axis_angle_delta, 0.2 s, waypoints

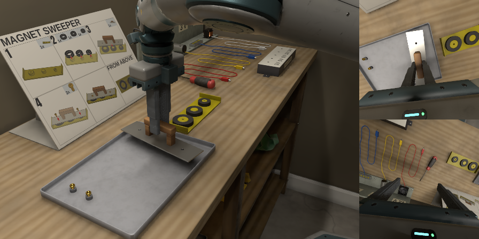R 694 -288 255, 0 0 -100, 0 100 0, 128. L 610 225 74, 0 0 -100, -36 -93 0, 22. Camera 338 875 473, 28 -83 -48, -95 -32 0

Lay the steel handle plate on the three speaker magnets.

right position: 0.0 0.0 0.0; rotation: 0.72 -0.67 -0.16 0.1
left position: -0.5 -6.0 1.4; rotation: 0.00 0.00 -1.00 21.3; gripper: 0.0
